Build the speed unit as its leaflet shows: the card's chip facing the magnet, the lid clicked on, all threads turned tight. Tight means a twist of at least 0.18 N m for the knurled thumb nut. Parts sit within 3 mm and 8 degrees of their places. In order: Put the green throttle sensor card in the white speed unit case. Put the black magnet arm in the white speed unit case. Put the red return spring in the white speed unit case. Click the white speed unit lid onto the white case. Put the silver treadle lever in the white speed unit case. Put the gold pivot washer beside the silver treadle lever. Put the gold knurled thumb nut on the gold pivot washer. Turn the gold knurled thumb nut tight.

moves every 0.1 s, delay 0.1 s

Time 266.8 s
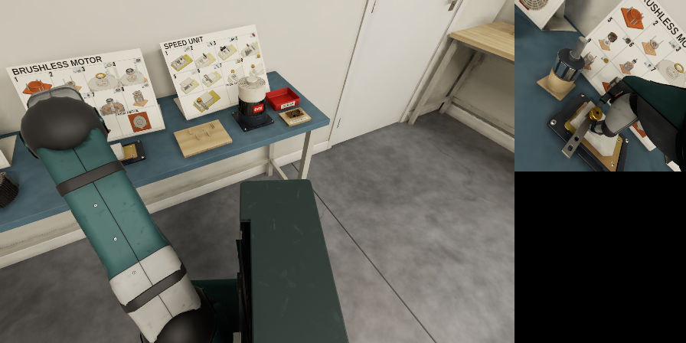C548 R363643406495600500443497582019t512523624i516571626m507544566e433555320 E408548

Rm499500505
Rt501501500m500500502
Rm500500502
hold
R501499500
R501496500
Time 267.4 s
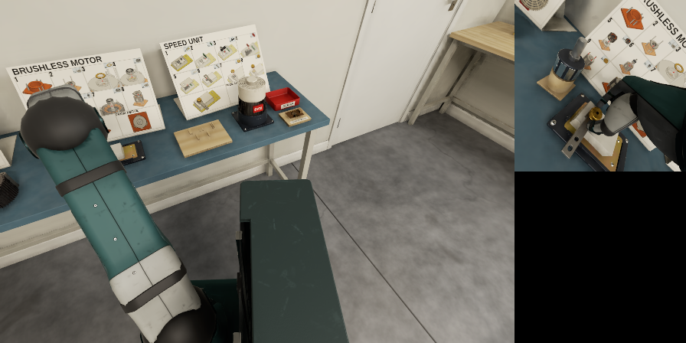C548 R363643406495600500443497582019t514523625i515571626m506543574e433555320 E408548

R500492500t501499500i500501500
R501485499501500501500
R503480496503499502500t501496500i500504500
R506476492507498503500t500496500
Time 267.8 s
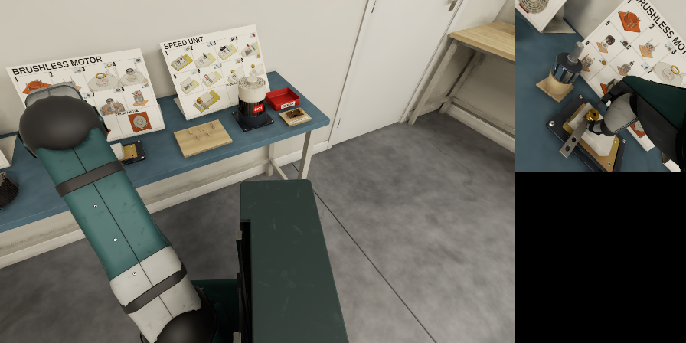C548 R363639406495600501443497582020t515523625i515571626m506543574e434553319 E408548

R508475489510498505500t500495500i500504500
R510475487511498506500t500495500i500505500
R509477488510498505500t500496500
R506484492507498503500t500497500
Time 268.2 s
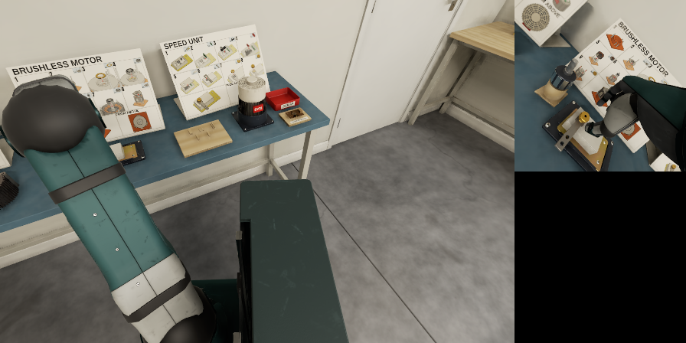C548 R366629402488598514442482579027t515517625i515576626m506543574e441545311 E408548

R503492495504499502500
R501497498
hold
R500500500500500500500
